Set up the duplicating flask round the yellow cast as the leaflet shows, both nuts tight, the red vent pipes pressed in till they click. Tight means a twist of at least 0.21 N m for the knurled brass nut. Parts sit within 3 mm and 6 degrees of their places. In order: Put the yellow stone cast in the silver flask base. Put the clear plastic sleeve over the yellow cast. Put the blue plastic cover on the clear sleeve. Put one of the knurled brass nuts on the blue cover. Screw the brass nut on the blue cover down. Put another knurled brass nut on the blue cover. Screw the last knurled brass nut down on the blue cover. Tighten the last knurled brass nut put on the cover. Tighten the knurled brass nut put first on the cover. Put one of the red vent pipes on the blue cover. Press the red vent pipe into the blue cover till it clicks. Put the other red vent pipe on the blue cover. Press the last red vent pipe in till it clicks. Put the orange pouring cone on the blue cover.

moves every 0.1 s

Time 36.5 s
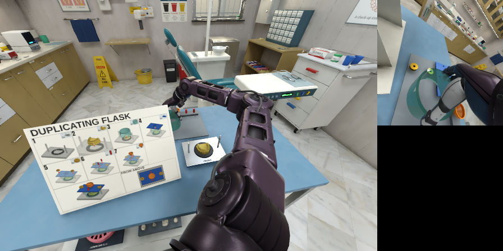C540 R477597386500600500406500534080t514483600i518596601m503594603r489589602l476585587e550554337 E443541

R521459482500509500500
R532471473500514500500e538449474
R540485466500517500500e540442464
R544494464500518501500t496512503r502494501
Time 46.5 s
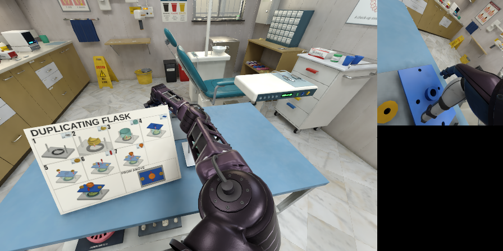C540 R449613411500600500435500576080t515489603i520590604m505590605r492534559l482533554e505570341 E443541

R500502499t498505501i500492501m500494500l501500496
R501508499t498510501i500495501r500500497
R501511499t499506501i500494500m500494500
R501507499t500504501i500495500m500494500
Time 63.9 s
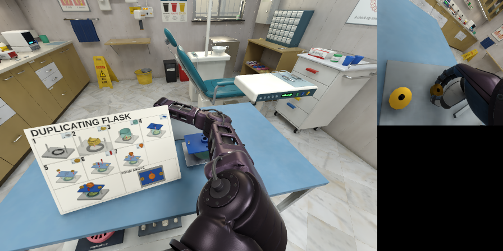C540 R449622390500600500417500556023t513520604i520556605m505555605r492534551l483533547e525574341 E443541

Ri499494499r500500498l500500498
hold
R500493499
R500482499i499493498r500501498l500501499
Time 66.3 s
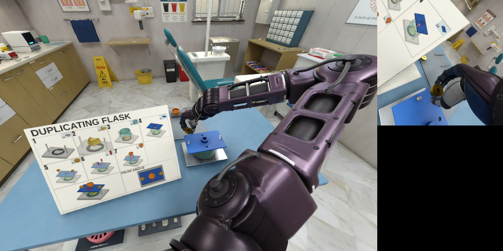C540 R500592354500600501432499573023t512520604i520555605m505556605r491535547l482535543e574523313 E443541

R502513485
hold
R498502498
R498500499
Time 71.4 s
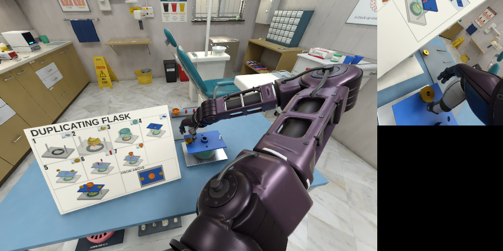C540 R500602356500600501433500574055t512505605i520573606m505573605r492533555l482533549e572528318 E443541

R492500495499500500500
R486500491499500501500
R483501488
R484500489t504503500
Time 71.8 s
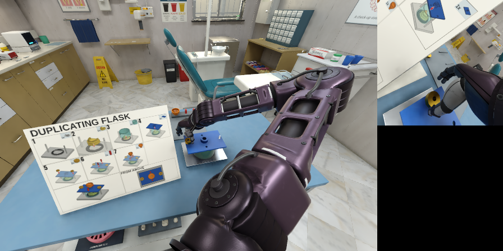C540 R495602353500600500433500574061t507500604i520573606m505573605r492533555l482533549e571530319 E443541

R485500496t507506501
R486499504t507508501
R488500509t505509501
R491500511t502511501
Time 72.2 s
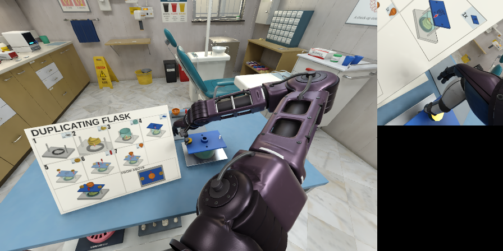C540 R491602354500600500433500574060t516501604i520573606m505573605r492533555l482533549e569533323 E443541

R498500512t499511500
R506500512t497507500
R511499512t494504499
R513500510t492499500
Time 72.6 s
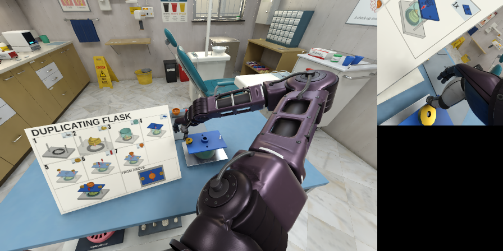C540 R493602359499600500433500574045t519516604i520573606m505573605r492533555l482533549e569533323 E443541

R514501503t491495500e507496492
R512501495t492491500
R511501489t494489500
R508501487t497486500
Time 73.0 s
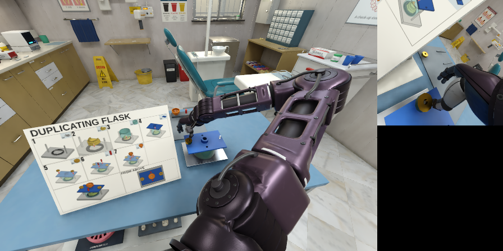C541 R497602358500600500433500574047t507514604i520573606m505573605r492533555l482533549e571531320 E443541

R501500486t501485500
R493500486t503487500
R488500487t506492500
R486500490t507497500
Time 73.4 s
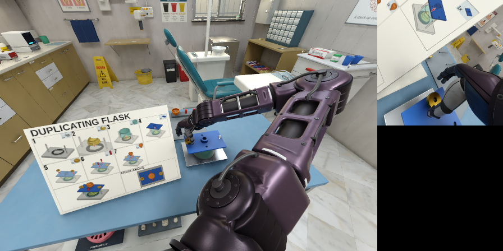C540 R495602353499600500433500574062t509498604i520573606m505573605r492533555l482533549e571532320 E443541

R487500497t506501500
R488500504t504503500
R490500509t502504501
R492500510t500506501
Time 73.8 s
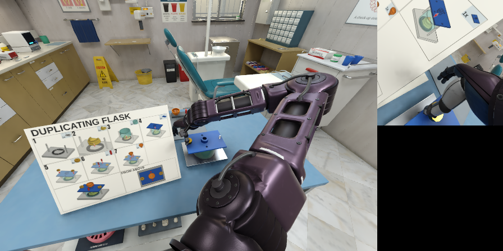C540 R491602354499600500433500574063t516498604i520573606m505573605r492533555l482533549e569534323 E443541

R499500512t498508501
R505500513t496510501
R511500513t493510500
R514501511t491508500
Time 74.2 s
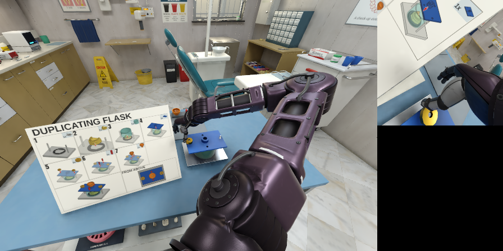C540 R492602358499600499433500574055t526505604i520573606m505573605r492533555l482533549e569534324 E443541

R515501506t487504500
R515502498t484497500
R513502490t484492500
R510501486t487487500
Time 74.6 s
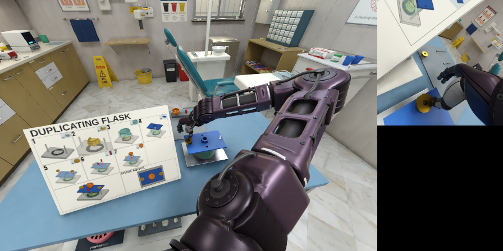C541 R497602358499600500433500574043t507517603i520573606m505573605r492533555l482533549e571531320 E443541

R501500485t493484500
R493500486t499487500
R488500488t502492500
R487500491t506496500
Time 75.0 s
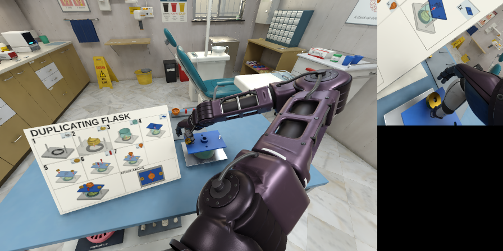C540 R495602353500600500433500574061t502499603i520573606m505573605r492533555l482533549e571532320 E443541

R487500497t508500501
R487500503t510503501
R488500508t509506501
R490500511t506509501
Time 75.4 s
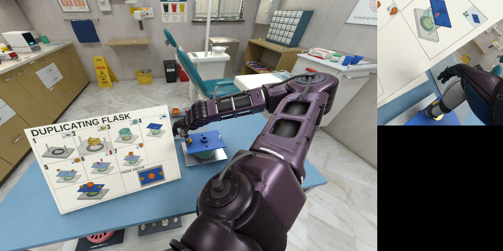C540 R491602354499600500433500574062t515498604i520573606m505573605r492533555l482533549e569534323 E443541

R498500513t501510500
R506500514t498509500
R511500513t495509500
R514500511t492506501
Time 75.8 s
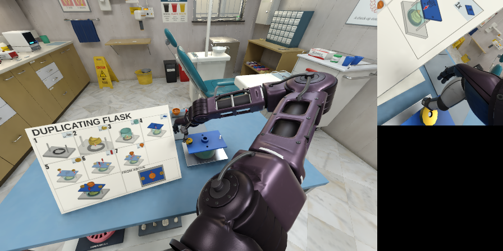C540 R492602358499600499433500574053t526507604i520573606m505573605r492533555l482533549e569534324 E443541

R515501506t488503501
R514501497t486496501
R512502490t485491500
R510502487t487485500
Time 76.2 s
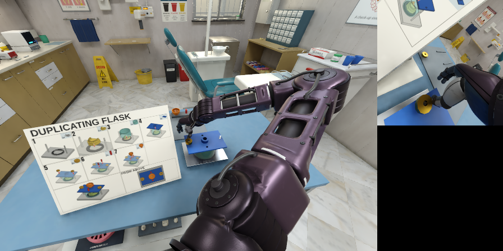C541 R497602358499600500433500574039t512521603i520573606m505573605r492533555l482533549e571531320 E443541

R503501485t492480500
R495500485t499482500
R488500488t503489499
R486500491t505494500
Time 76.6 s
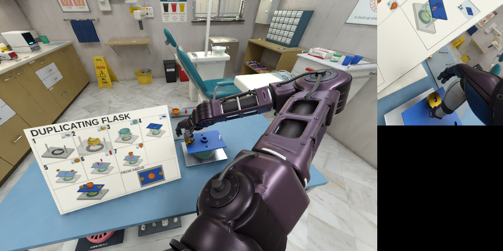C540 R495603353500600500433500574062t504498603i520573606m505573605r492533555l482533549e571532320 E443541

R487500498t507499500
R488500504t507503501
R490500509t506505501
R491500511t504508501
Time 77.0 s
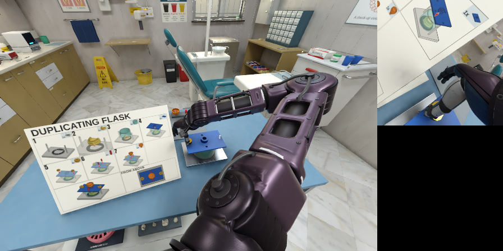C540 R491602355499600499433500574064t515497604i520573606m505573605r492533555l482533549e569534323 E443541

R498500513t500509501
R505500513t497510500
R511500513t494510500
R514501511t491508500
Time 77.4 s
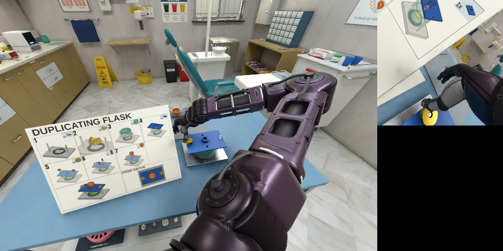C540 R493602359499600499433500574053t526508604i520573606m505573605r492533555l482533549e569534324 E443541

R515501506t485505500
R516502498t483498500
R515502491500499499500t484492500
R514501488t489487500
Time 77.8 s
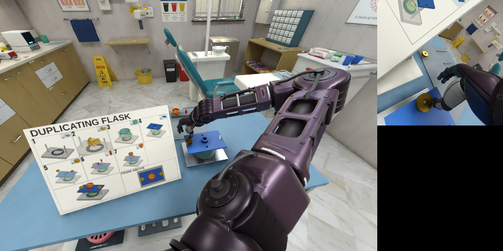C541 R497603358500600499433500574045t507515603i520573606m505573605r492533555l482533549e571531320 E443541

R509500490t495485501e506497492
Rt502492501
Rt507498501
hold
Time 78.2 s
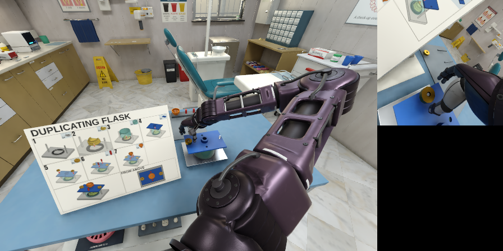C540 R499603356500600500433500574056t508504604i520573606m505573605r492533555l482533549e573530318 E443541

hold
Rt502501500
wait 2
R493500496
R487500491
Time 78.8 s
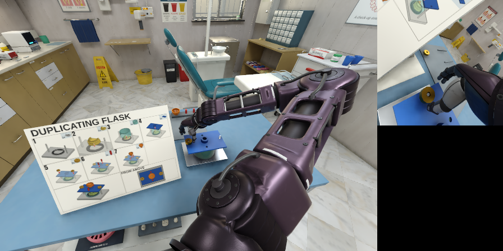C540 R499603356500600500433500574055t511505604i520573606m505573605r492533555l482533549e572531318 E443541

R484500488
R484500489t505503501
R485499496t507506501
R485500503t507508501
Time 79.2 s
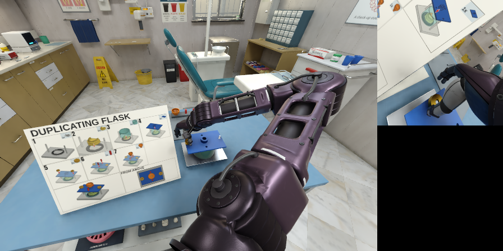C540 R494603353500600500432500574061t511499604i520573606m505573605r492533555l482533549e570534321 E443541

R488500509t505510501
R491500511t502511501
R498500513t499511500
R505500512t496509500
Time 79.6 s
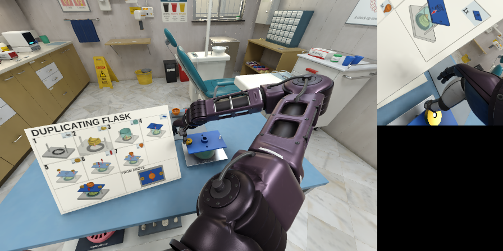C540 R491603356500600499433500574053t520507605i520573606m505573605r492533555l482533549e569536324 E443541

R511500512t493505500
R514500510501500500500t491501500
R514501503t489496500
R512501495t491492500
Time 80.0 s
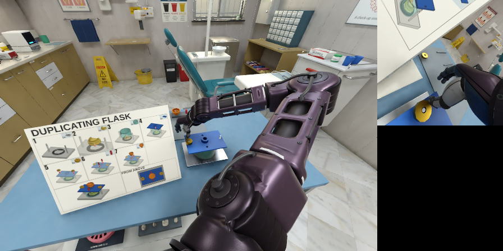C540 R495603360500600500433500574044t514517604i520573606m505573605r492533555l482533549e570533322 E443541

R512501489t493490500
R511500489t498488500
R507500492t501488499
R503500496t503494500
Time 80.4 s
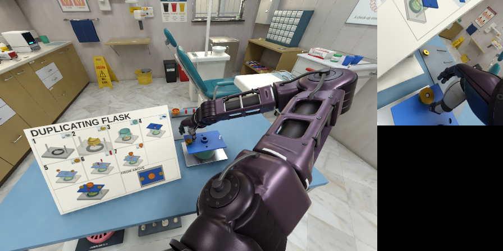C540 R499603357500600500433500574054t508507604i520573606m505573605r492533555l482533549e572531318 E443541

R500500499t504499500
Rt504502501
hold
hold
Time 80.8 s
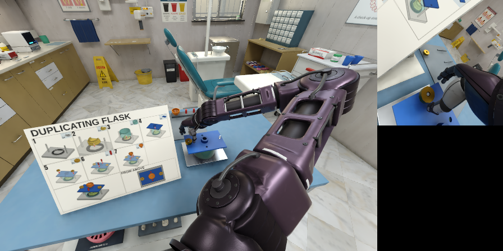C540 R499603357500600500433500574055t512505605i520573606m505573605r492533555l482533549e573530318 E443541

hold
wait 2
R492500495500500499500
R486500491
R483499486
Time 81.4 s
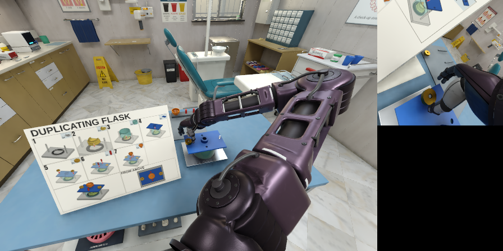C540 R497603355501600500433500574057t508503604i520573606m505573605r492533555l482533549e571531319 E443541

R483499485
R485499494t508506501
R486500506t507507500
R488501512t504507500
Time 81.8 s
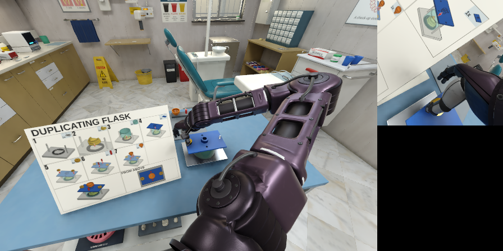C540 R492603353500600500433500574058t515503605i520573606m505573605r492533555l482533549e570534323 E443541

R489501512
R498500511t497506500
R508500510t496503500
R514499511t496499500
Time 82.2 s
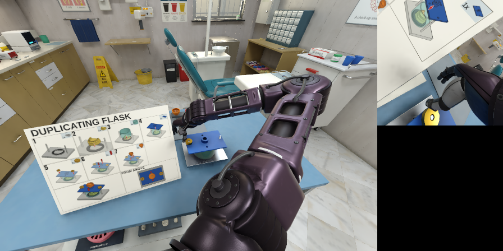C540 R491603357500600500433500574049t519511604i520573606m505573605r492533555l482533549e568536324 E443541

R515500512t493495500
R514501504t491491500
R512501493t492489500
R511500486t496490499e509495489
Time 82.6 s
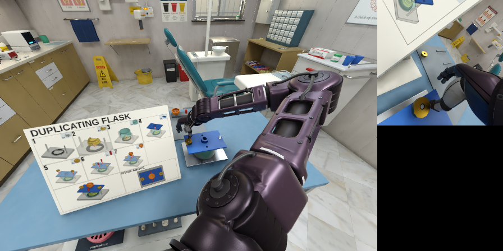C541 R496603360500600500433500574049t510511604i520573606m505573605r492533555l482533549e570533321 E443541

R510500486t499489499
R501499487t502492500
R490500488t503499500
R484500487t504503501
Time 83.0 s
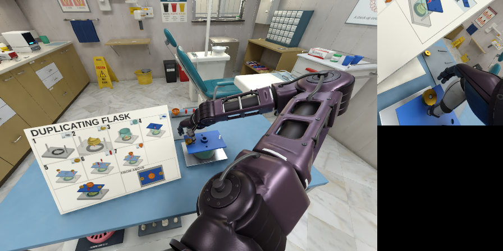C540 R497603355500600500433500574060t509500604i520573606m505573605r492533555l482533549e572532320 E443541

R485500486t503505501
R489499489t506508501
Rt505508501
Rt502504500
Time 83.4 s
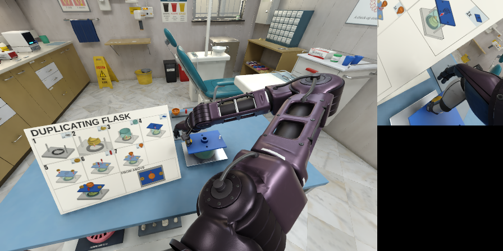C540 R493603351500600500433500574055t513506605i520573606m505573605r492533555l482533549e571534321 E443541

Rt499500500
hold
R500495498
R501486496
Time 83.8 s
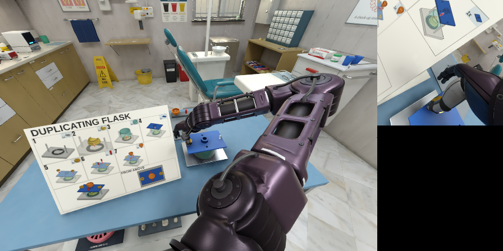C540 R493602351500600500433500574054t513506605i520573606m505573605r492533555l482533549e571534321 E443541

R499482499500497500500
R495484508500491500500
R490490517499485500500
R488496522499482500500
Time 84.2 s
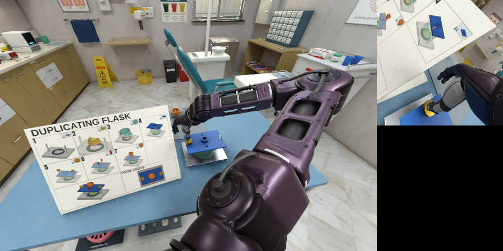C540 R492597354501600500425501566055t513506605i520573606m505573605r492533555l482533549e571531320 E443541

R487501523500481500500
R487503523501481500500
R487502523501480500500
R488502524500480500500
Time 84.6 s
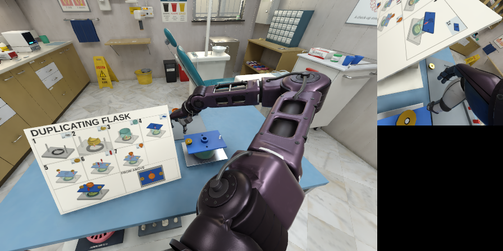C540 R487597363501600500411501545055t512506605i520573606m505573605r492533555l482533549e566535326 E443541

R486503523500480500500
R483505521500480500500
R477508517501480501500
R469513512501480501500
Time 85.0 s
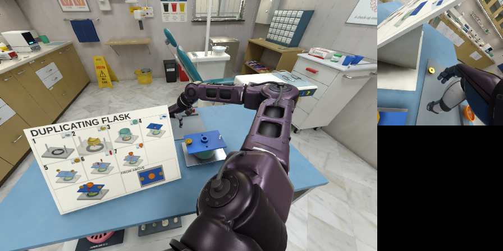C540 R481599372500600499402501519055t512506605i520573606m505573605r492533555l482533549e558546333 E443541

R461518506501480500500
R455521501501481499500
R451524498501483500500
R452525496501485500500
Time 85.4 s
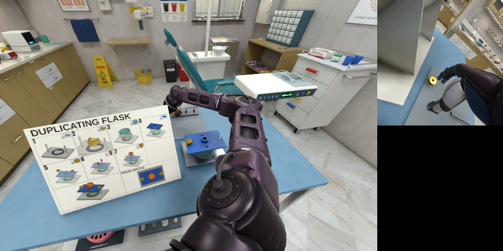C540 R465607373500600500400500493055t512506605i520573606m505573605r492533555l482533549e542560340 E443541

R459525495500488500500
R471521495e471515503
R484515497501498500500
R494507498
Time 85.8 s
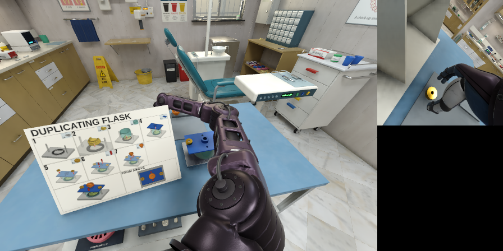C540 R452616372501600499402501482055t512506605i520573606m505573605r492533555l482533549e529568342 E443541

hold
hold
hold
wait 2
R500498499
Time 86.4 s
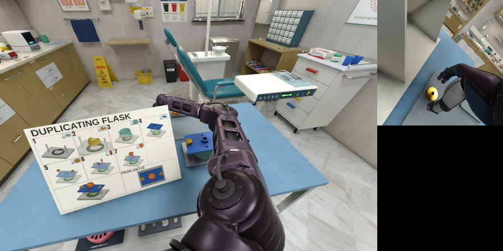C540 R452617372501600500402501482055t512506605i520573606m505573605r492533555l482533549e529568342 E443541

R501498499
hold
hold
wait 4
R500505499t500503500i500497500m500495500
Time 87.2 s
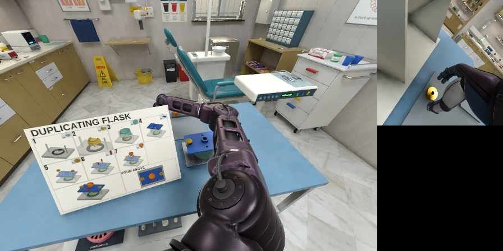C540 R452616372500600500402500482054t512506605i520573606m505573605r492533555l482533549e529568342 E443541

R501511499
R501510499t500503500i500497500m500495500
R501504499500499501500t500503500i500496500m500495500
Rt500503500m500495500
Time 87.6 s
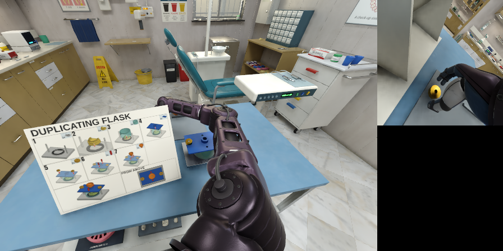C540 R452620372500600500402500482047t513509605i520570606m505567606r492533555l482533549e529569342 E443541

R500500499500500500500t500504500i500496500m500495500
R500504500t500504500i500495500m500495500
R500508499t500504500i500494500m500494500
R500507499t500504500i500494500m500494500
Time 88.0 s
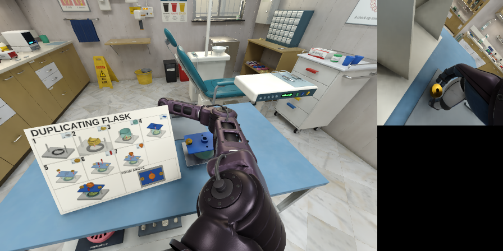C540 R453621372500600500402500482036t513513605i520564606m505560606r492533555l482533549e529570342 E443541

Rt500505500i500494500m500494500
Rt500505500i500493500m500500499
Rt500505500i500493500
Rt500501500i500493500m500502500
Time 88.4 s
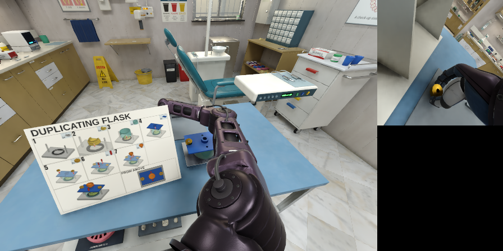C540 R453622372500600500402500482026t513518605i520556606m505558605r492533555l482533549e529570342 E443541

Rt500502499i500498499m500499500
Rt501508498i499496498m500496499r500500499
R500500499t501514497i499495498m500494498r500500497l501500498
Rt501515497i499493498m500494498
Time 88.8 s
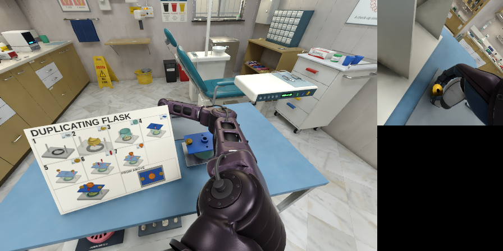C540 R453622372500600500402500482024t513520604i520555605m505556605r492534554l482533548e529570341 E443541

Ri499492498
Rr500500498l501500498
Rt501509498i499494498m500496499r500500498
Rr500500498l500500498
Rr500500498l500500498
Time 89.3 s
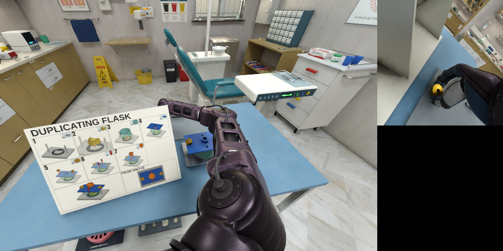C540 R453622372500600500402500482023t512520604i521555605m505556605r492533551l483533546e529570342 E443541

Rt502510498i499494499r500500498
R500493499
R500482499
R509471500500502500500r500501498l500501499
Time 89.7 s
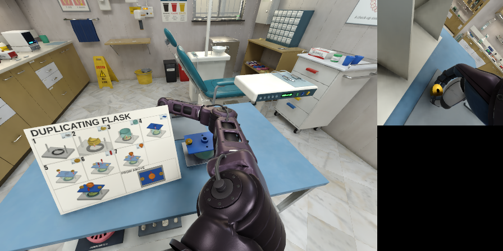C541 R452620372500600500402500482024t513519604i521555606m505556605r492533549l482533545e529569342 E443541

R524466501500506500500
R540465503500511500500t501511498
R549468504500514500500t501513497i498493498m500495498r500501499l500501499
R553471505500515500500t501514496i498492497
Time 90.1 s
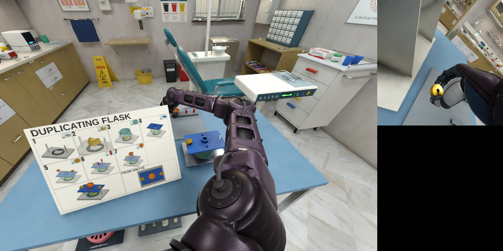C540 R463608373500600500400500492023t513519605i521555606m505556605r492534548l482534544e543559340 E443541

R554472505500515500500
R554474502499515500500t502514497i499492498r499501499
R556476499499517500500e542460472
R557480495499519500500e539459467
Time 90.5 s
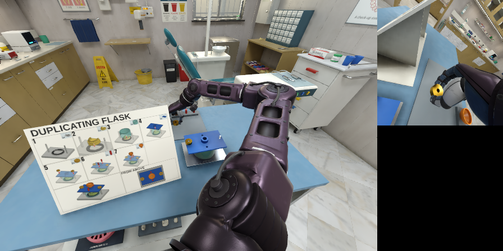C540 R487597375500600500401500516023t513520604i520555606m505556605r491535547l482535543e561543331 E443541

R557484490500520500500e537461462
R555489485500520499500
R551493481500520499500
R549497478499521499500
